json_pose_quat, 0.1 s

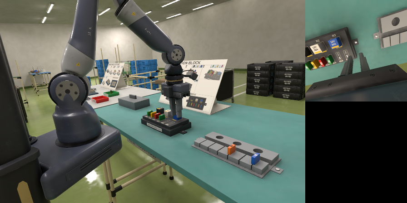R 311 -257 942, 0 0 -100, -40 -92 0, 21. Base. Camera -303 -529 1173, 83 50 -25, 50 -86 -9
{"arm": {"position": [0.311, -0.257, 0.942], "rotation": [0.001, -0.979, 0.204, -0.001], "gripper": 0.021}, "base": [0.000, 0.000, 0.000]}

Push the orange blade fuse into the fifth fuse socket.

{"arm": {"position": [0.288, -0.308, 0.941], "rotation": [-0.002, -0.979, 0.204, 0.001]}}
